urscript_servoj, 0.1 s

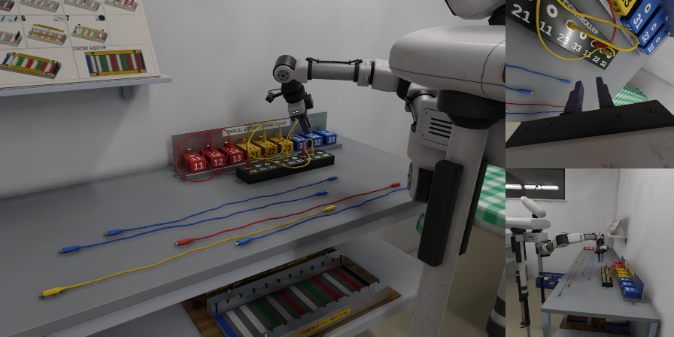R joints 48 114 -88 93 90 -107 -5, 780 -92 163, 8 -47 -88, 71 -59 38, 24. Torso joints 573. Base. Camera -209 723 511, 79 -49 -36, -52 -85 0
servoj([0.8339, 1.9818, -1.5326, 1.6152, 1.5642, -1.8732, -0.0872])
rq_move(199)
set_torso([0.573])
set_base([0.000, 0.000, 0.0000])

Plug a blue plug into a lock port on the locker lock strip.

servoj([0.8321, 1.9932, -1.5544, 1.6827, 1.5785, -1.9313, -0.1725])
